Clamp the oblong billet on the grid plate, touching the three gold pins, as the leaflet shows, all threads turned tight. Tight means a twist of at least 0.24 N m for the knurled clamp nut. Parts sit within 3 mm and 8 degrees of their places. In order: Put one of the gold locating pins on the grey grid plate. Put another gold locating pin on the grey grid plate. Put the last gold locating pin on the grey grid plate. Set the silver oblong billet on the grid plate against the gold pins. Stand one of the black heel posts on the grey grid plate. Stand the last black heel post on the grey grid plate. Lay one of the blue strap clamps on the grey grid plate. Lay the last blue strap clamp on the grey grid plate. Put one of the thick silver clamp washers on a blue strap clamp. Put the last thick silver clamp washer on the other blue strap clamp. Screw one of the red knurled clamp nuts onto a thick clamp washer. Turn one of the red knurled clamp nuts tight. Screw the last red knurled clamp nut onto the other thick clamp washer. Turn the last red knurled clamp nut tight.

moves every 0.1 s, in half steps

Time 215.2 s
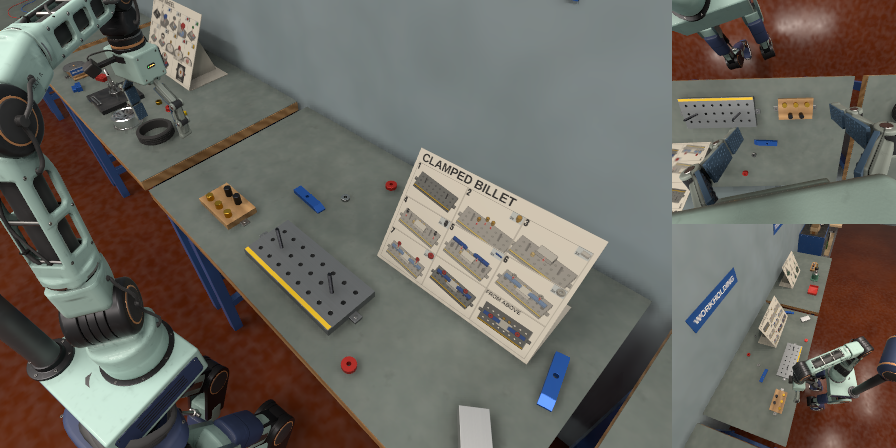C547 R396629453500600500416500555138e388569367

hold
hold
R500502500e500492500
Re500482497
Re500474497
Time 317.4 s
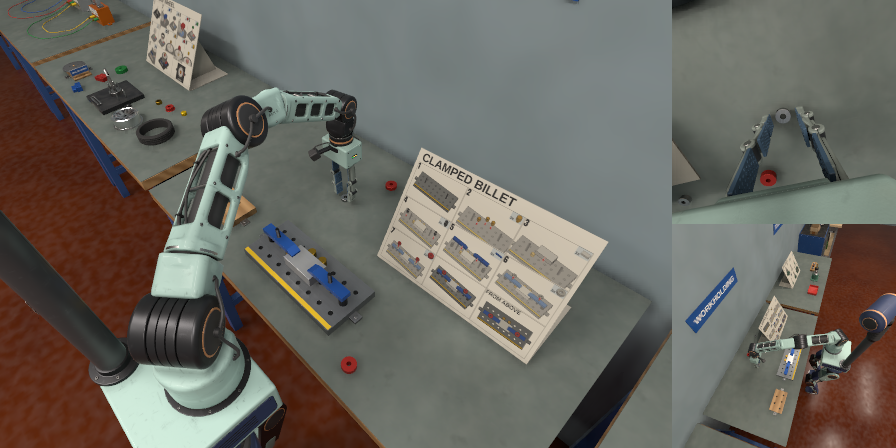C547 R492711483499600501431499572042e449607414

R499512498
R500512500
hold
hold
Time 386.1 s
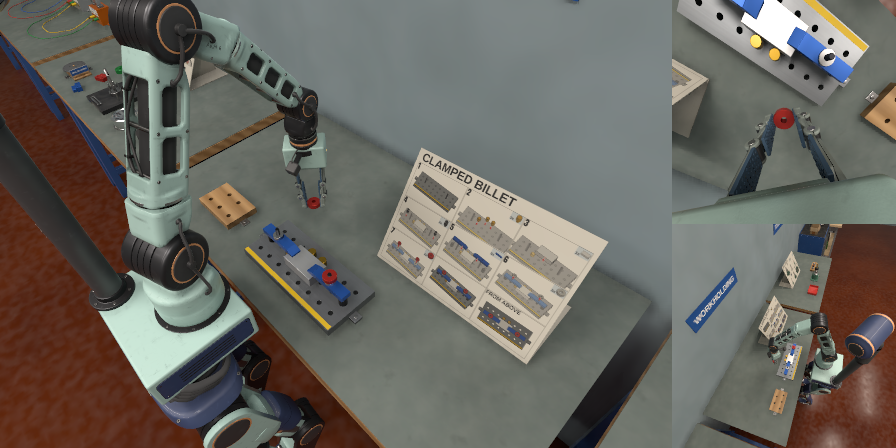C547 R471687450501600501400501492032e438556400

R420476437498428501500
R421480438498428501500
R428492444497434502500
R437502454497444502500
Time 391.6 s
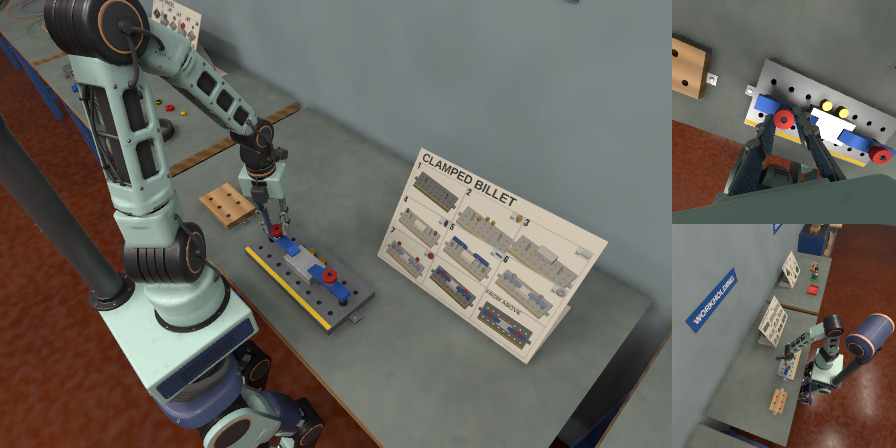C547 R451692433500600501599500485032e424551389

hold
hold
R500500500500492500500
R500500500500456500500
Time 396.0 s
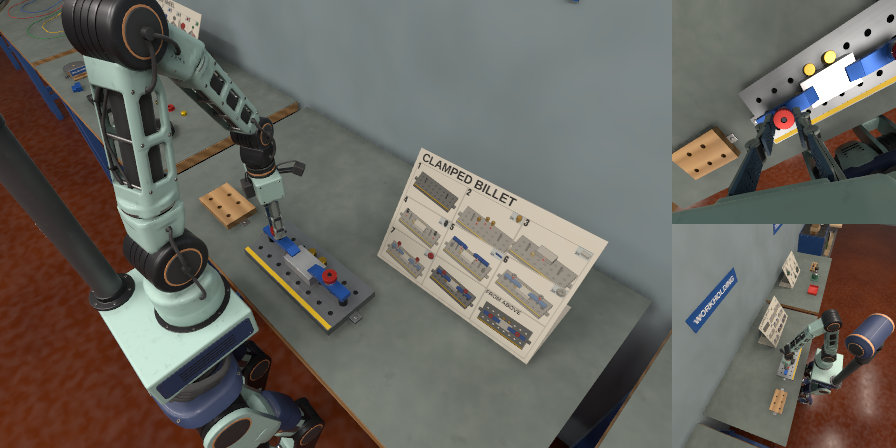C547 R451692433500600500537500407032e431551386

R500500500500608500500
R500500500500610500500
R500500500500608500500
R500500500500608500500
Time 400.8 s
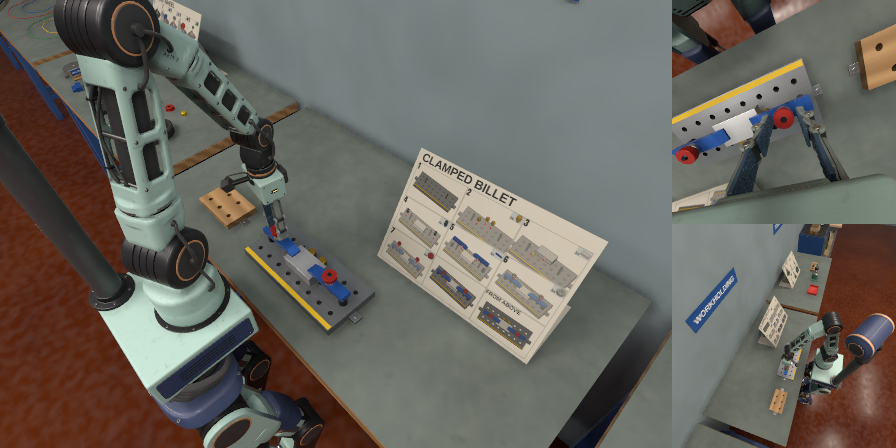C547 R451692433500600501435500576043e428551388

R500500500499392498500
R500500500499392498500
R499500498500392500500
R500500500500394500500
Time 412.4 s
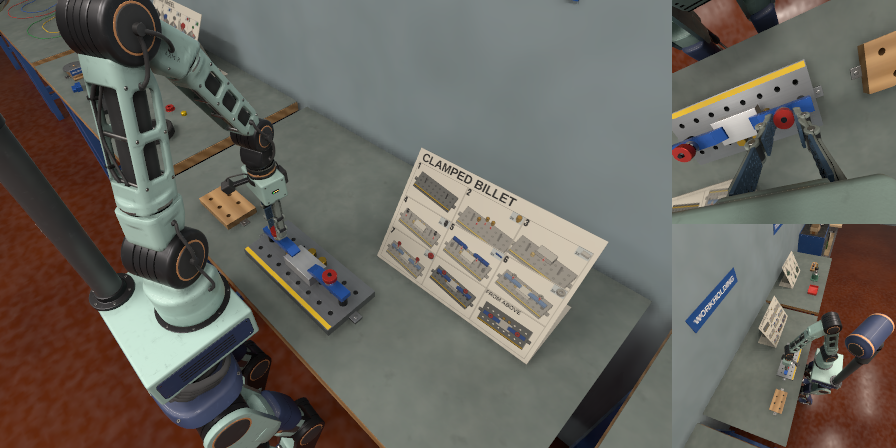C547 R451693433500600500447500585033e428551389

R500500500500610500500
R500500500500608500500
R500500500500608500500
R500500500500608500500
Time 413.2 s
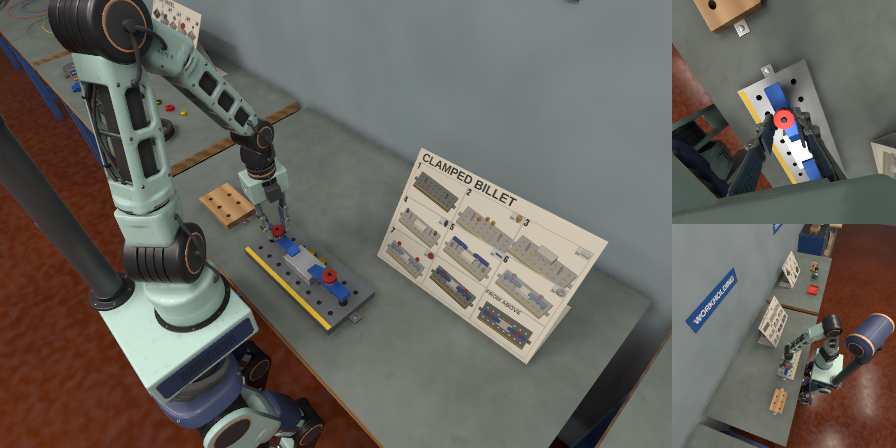C547 R451693433500600500588500547033e424551391

R500500500502608499500
R500500500502608499500
R500500500500584500500
R501500502500540500500
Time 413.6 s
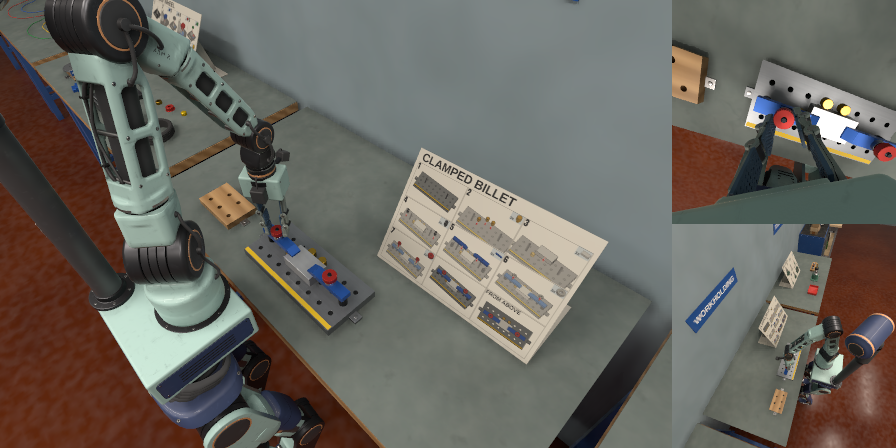C547 R451693433500600500597500475033e423551392

hold
hold
R500500500500500500510
hold
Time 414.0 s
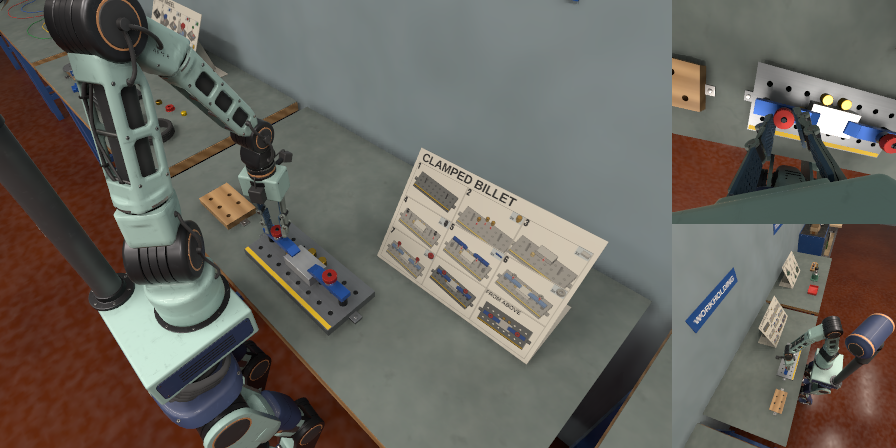C547 R451693433500600500596500470033e423551392

hold
R500500500
R500500500500492500500
R500500500500458500500
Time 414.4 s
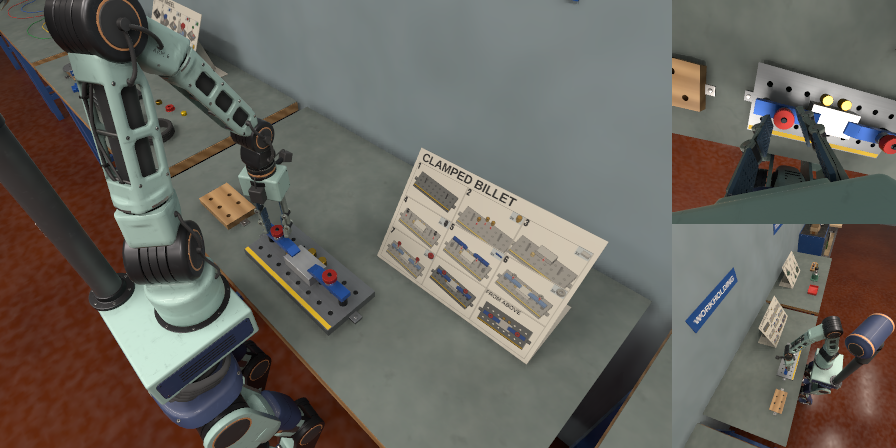C547 R451693433500600500596500472043e423551392

R500500500500420500500
R500500500499402498500
R500500500500398500500
R500500500500398500500
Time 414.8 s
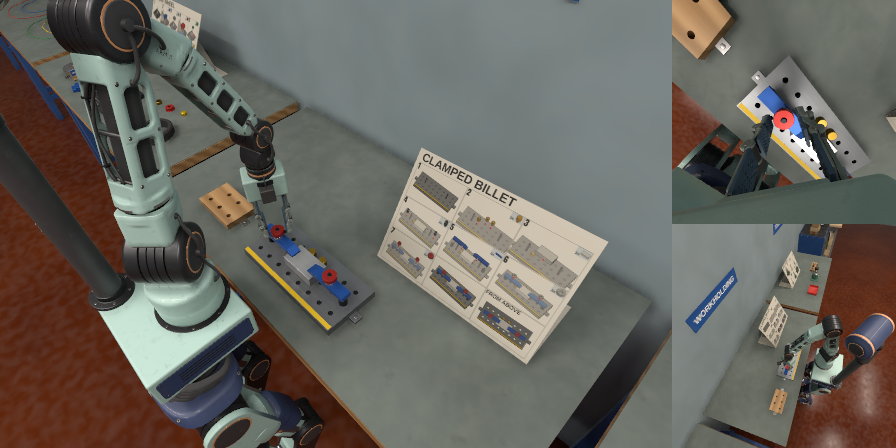C547 R451693433501600500596499529043e424551391

R500500500500396500500
R500500500500398500500
R500500500500398500500
R500500500500400500500
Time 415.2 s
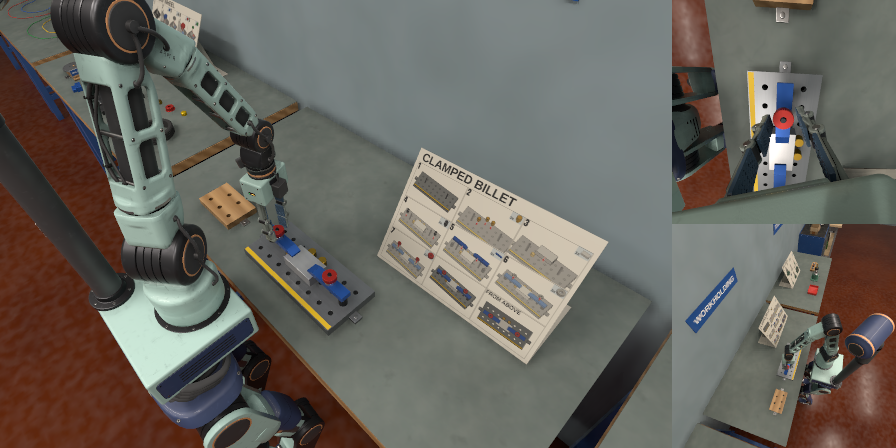C547 R451693433500600501539499592043e426551390

R500500500500396500500
R500500500499396498500
R500500500499398498500
R500500500498400501500
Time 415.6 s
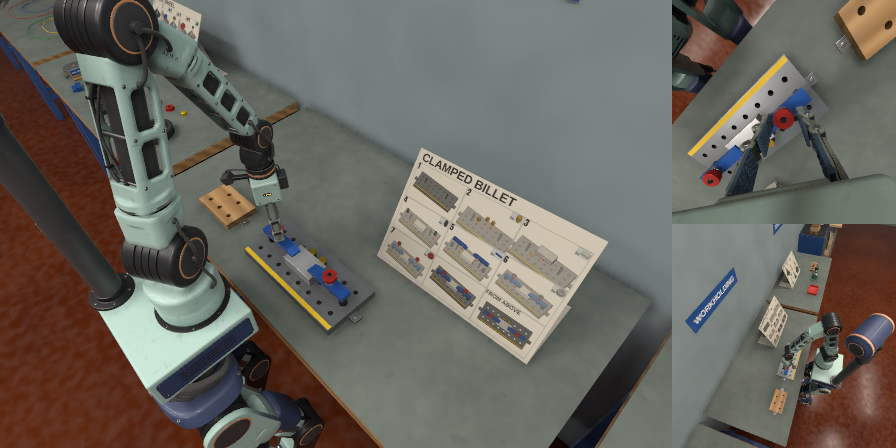C547 R451693433501600501464500593043e427551389

R502500499498398501500
R500500500500396500500
R499500498500398500500
R500500500500398500500
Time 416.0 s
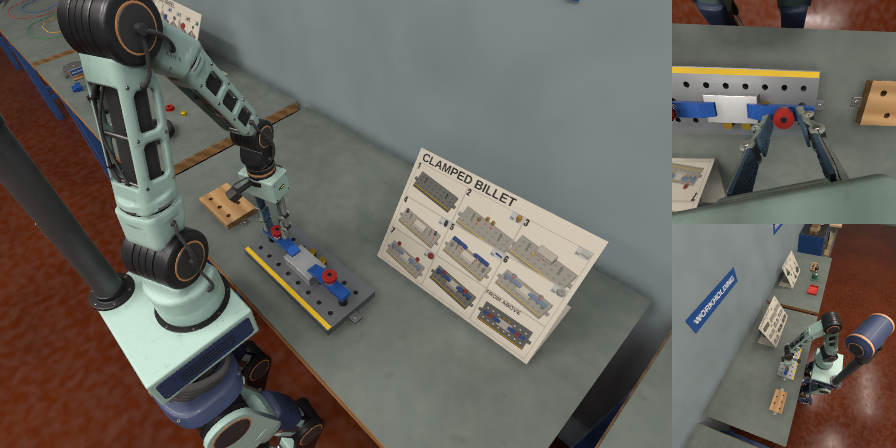C547 R451693433500600500409500541043e429551389

R500500500500398500500
R500500500500398500500
R500500500500400500500
R500500500499398498500
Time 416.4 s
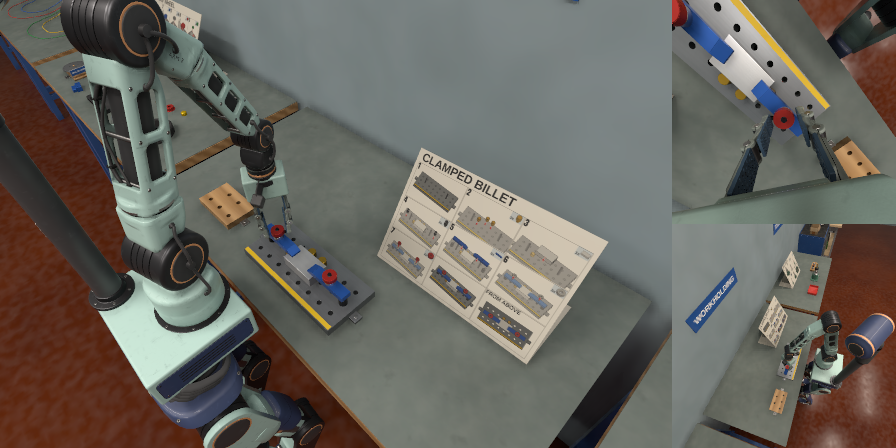C547 R451693433500600501406500466043e431551388

R500500500499398498500
R500500500500398500500
R500500500500400500500
R500500500500400500500
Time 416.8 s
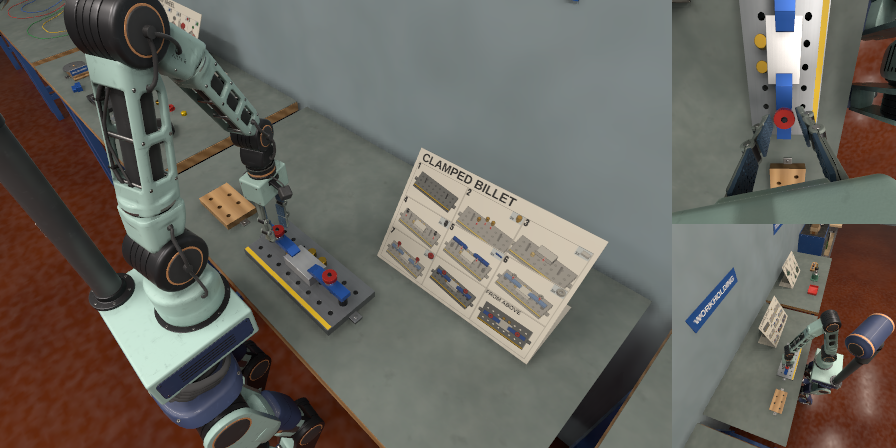C547 R451693433501600500456501410043e432551387

R500500500500396500500
R500500500500398500500
R500500500500404500500e499500498
R500500500500442500500
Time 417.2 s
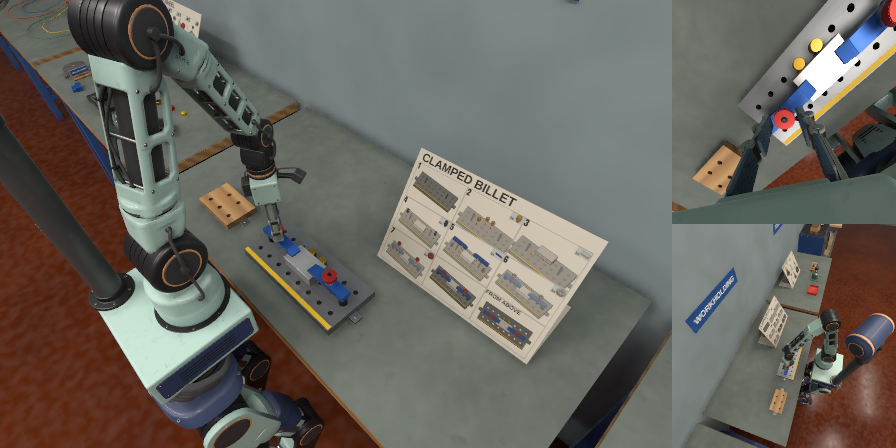C547 R451693433500600500529500404043e433551387

R500500500500478500500
hold
R500500500500502500460
R500500500500502500460
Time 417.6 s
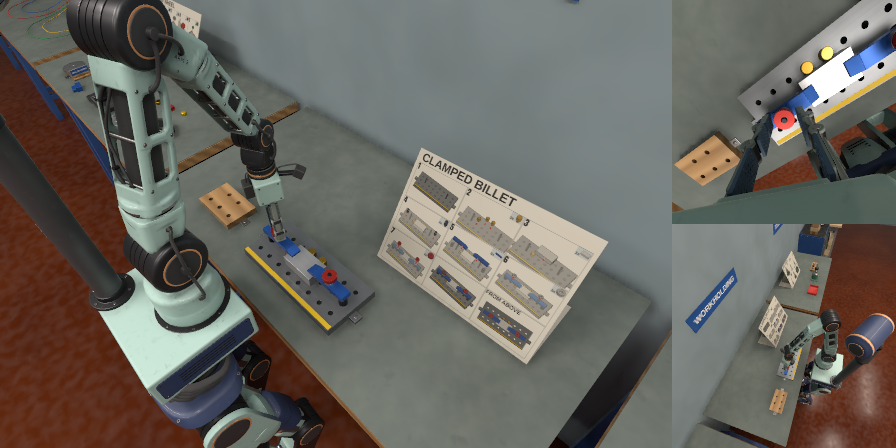C547 R451693433500600500538500408040e433551387

R500500500500500500460
hold
hold
hold
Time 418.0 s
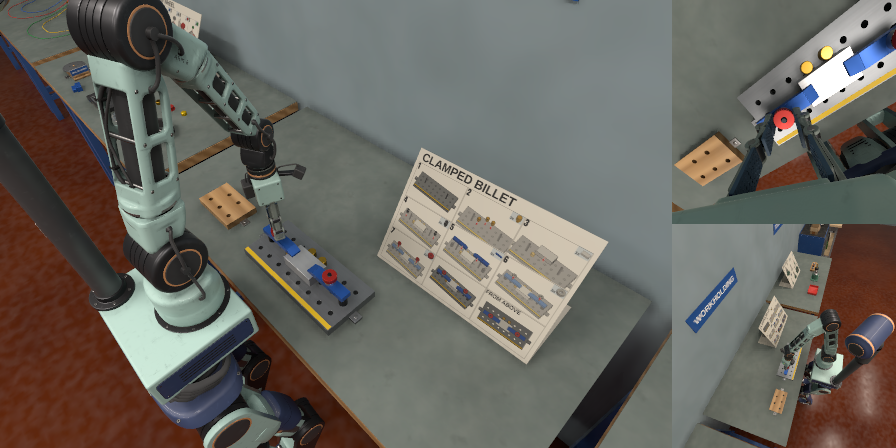C547 R451693433500600500538500408032e433551387

R500500500500508500500
R500500500500546500500
R500500500500584500500
R500500500500602500500
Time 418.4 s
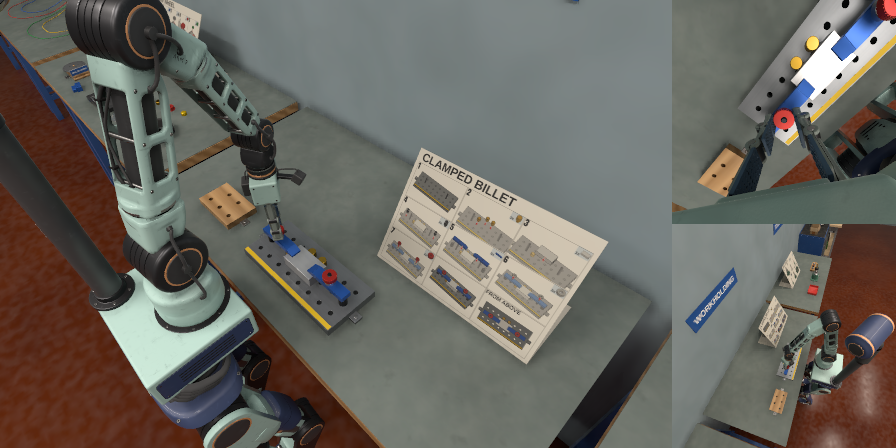C547 R451693433500600500507500400032e432551387

R500500500500608500500
R500500500500608500500
R500500500500606500500
R500500500500608500500
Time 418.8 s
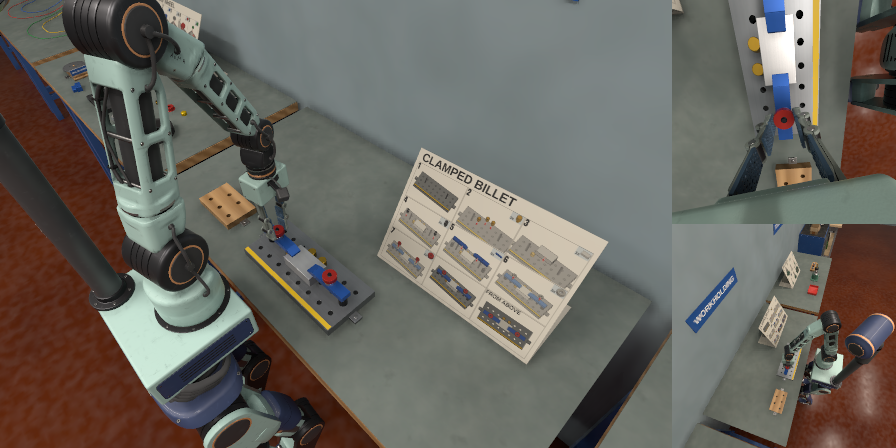C547 R451693433500600500433500426032e431551388

R500500500500608500500
R500500500500608500500
R500500500500608500500
R500500500500606500500
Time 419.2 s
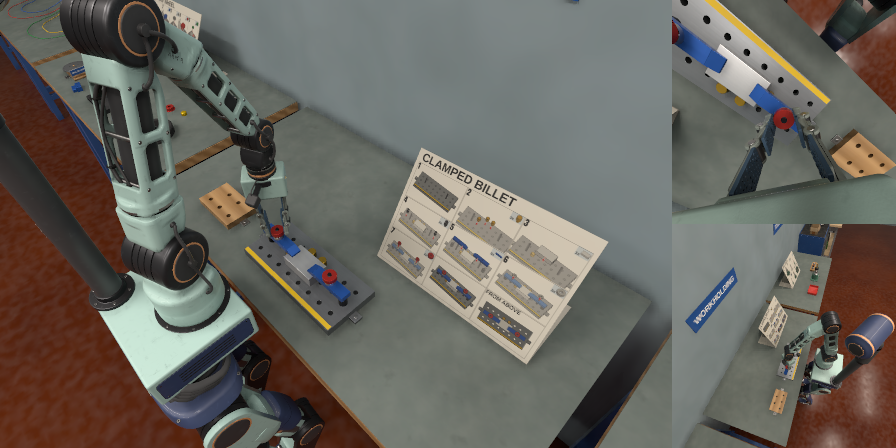C547 R451693433500600500400500498032e430551388

R500500500502606499500
R500500500502606499500
R500500500500608500500
R500500500500608500500
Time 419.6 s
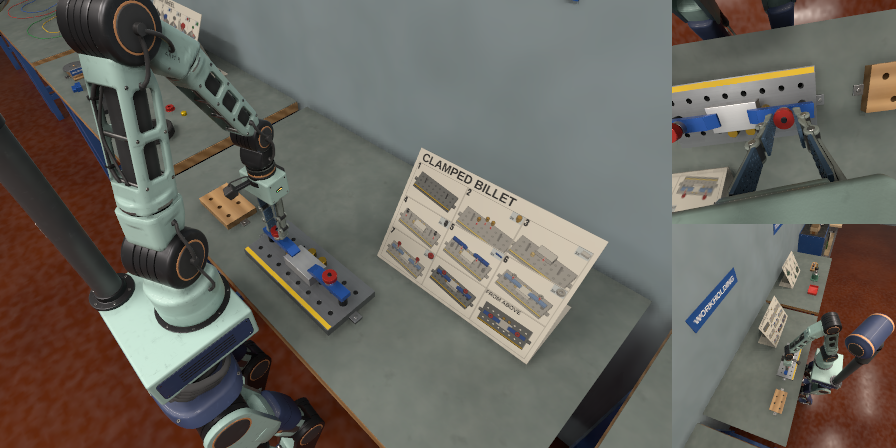C547 R451693433500600500430500571032e428551389

R500500500500606500500
R500500500500610500500
R500500500500608500500
R500500500502606499500
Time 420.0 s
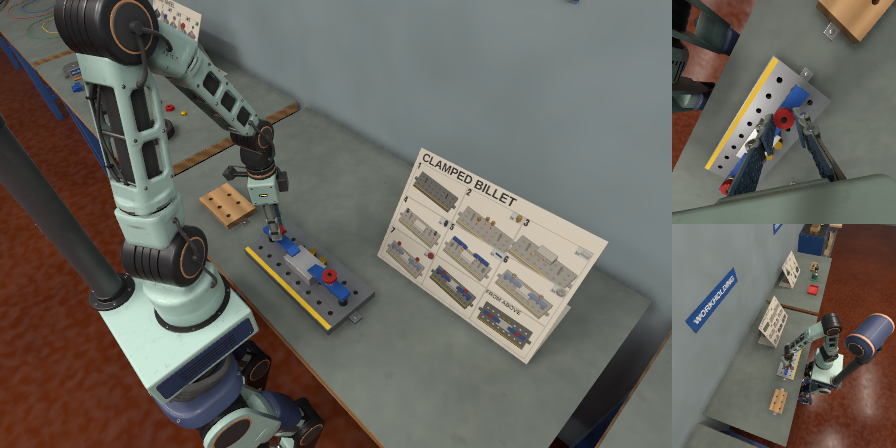C547 R451693433500600500503500600032e427551390

R500500500502604499500
R500500500502590499500
R500500500502572499500
R500500500502564499500
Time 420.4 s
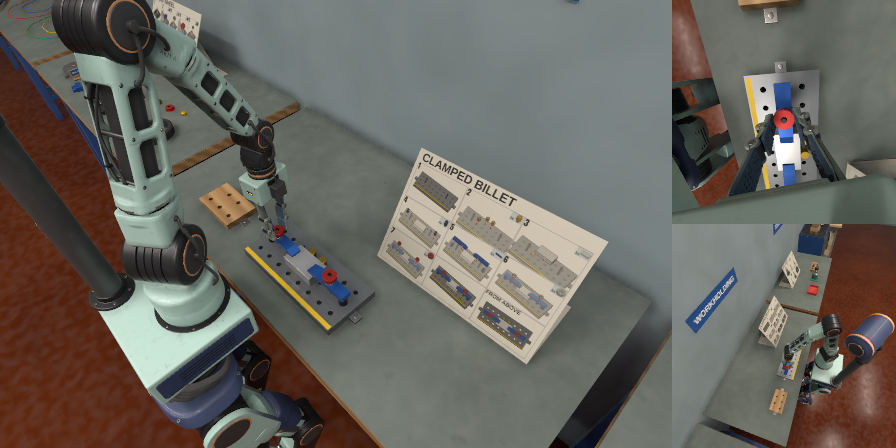C547 R451693433500600500559500581032e426551391

R500500500502564499500
R500500500502564499500
R500500500502562499500
R500500500500542500500
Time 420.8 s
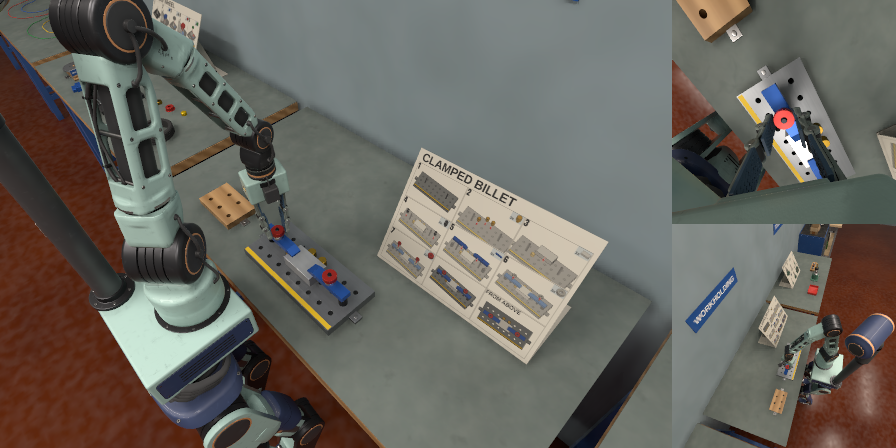C547 R451693433501600500591499543033e425551391

hold
hold
R500500500500502500515
hold
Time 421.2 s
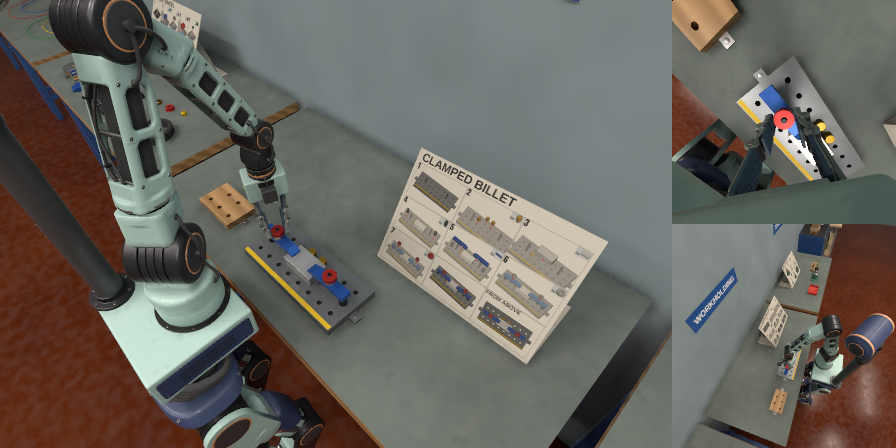C547 R451693433501600500593500536033e425551391

hold
hold
hold
hold
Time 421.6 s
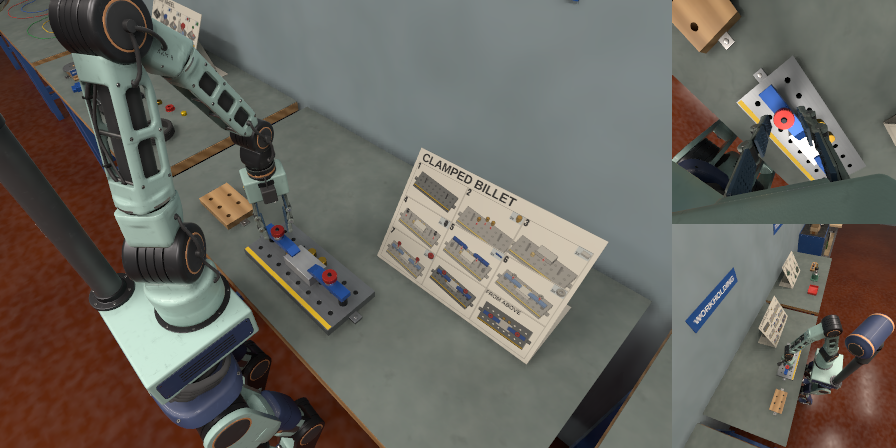C547 R451693433501600500593500536048e425551391

R502480499
R502458499500500500522
R500438500
R500428500
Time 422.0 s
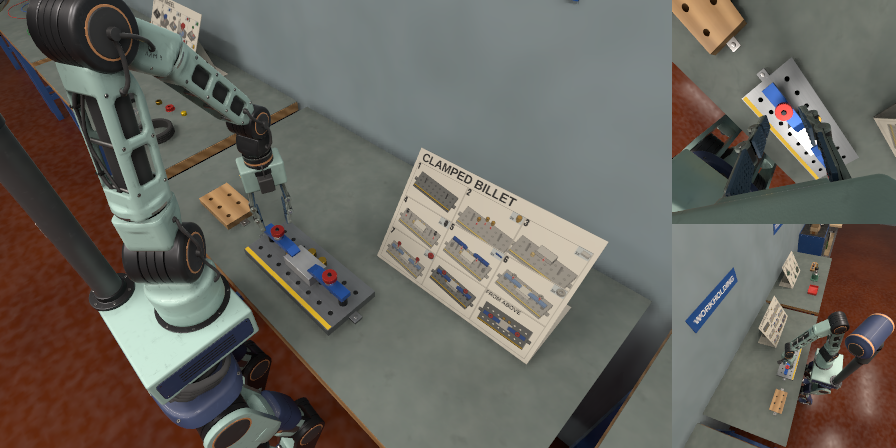C547 R451683433501600500593499536059e424549382

R501422502
R500422500
R500434500
R500452500
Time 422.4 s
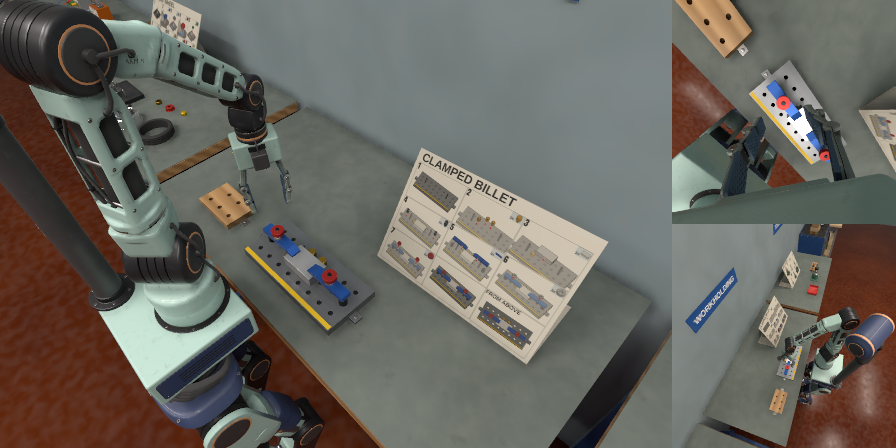C547 R451668433501600501593499536070e423548367

R498474501
hold
R501500502
hold
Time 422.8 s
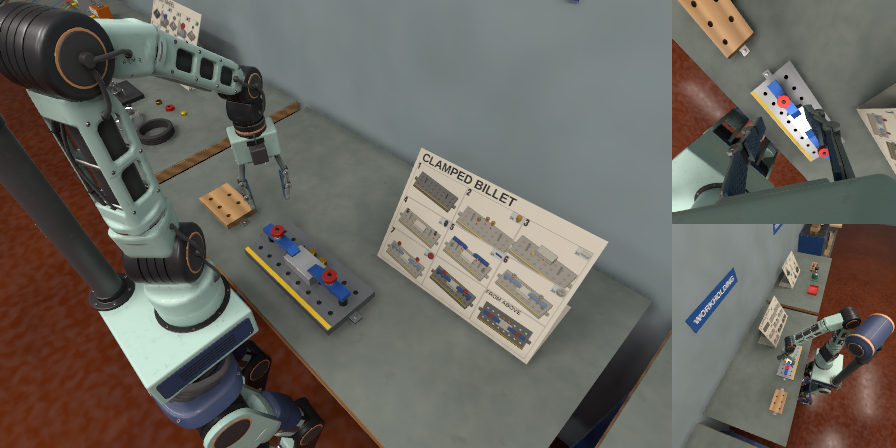C547 R451666433501600500593499536070e423548365

R500500500
hold
hold
hold
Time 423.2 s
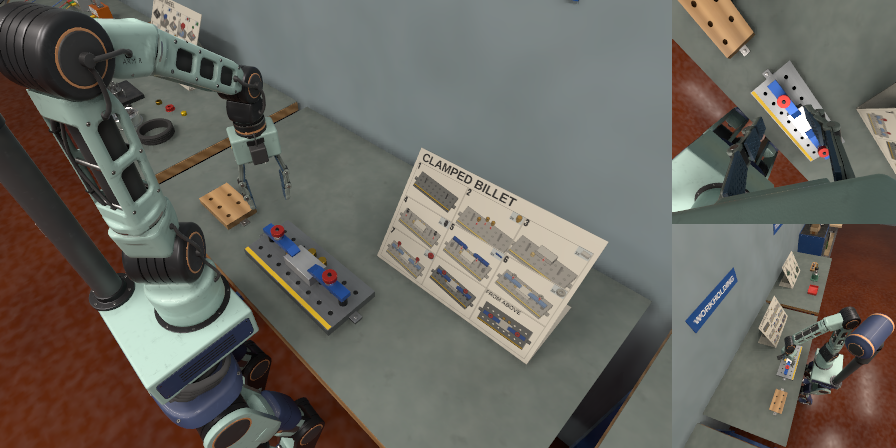C547 R451666433501600500593499536070e423548365

hold
hold
hold
hold
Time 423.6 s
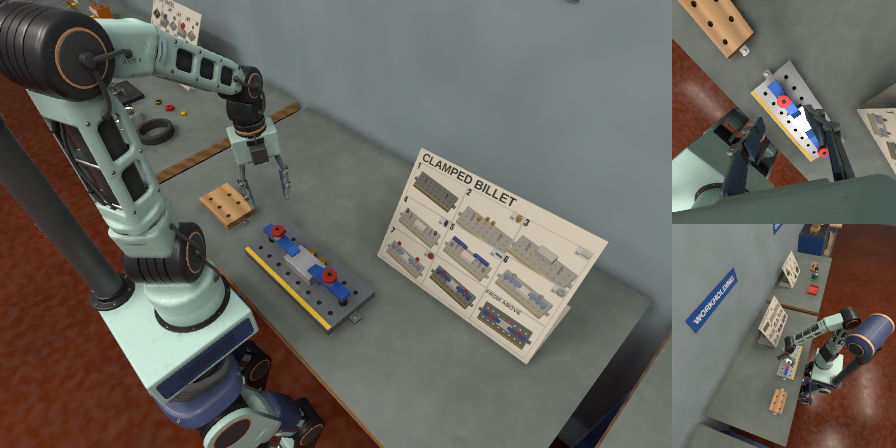C547 R451666433501600500593499536070e423548365

done
